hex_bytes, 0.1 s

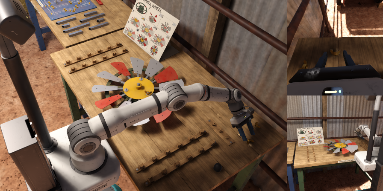R 556 1161 819, 43 72 -55, -79 0 -61, 52. Base. Camera 1202, 2 73 68, 100 -2 0

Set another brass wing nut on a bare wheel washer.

7FA7FC825800800800877800800800
